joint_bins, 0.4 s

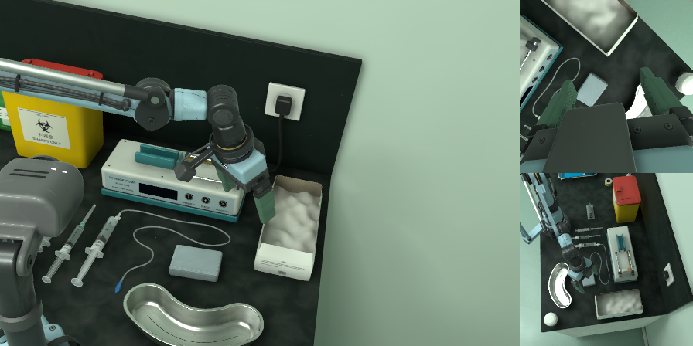R joints 28 12 102 7 73 -34, 417 -194 1062, 32 -4 -95, 8 -100 6, 94. Camera -27 -727 1676, 51 59 -62, 81 -57 12

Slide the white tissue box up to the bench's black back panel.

127 173 172 140 131 162 255
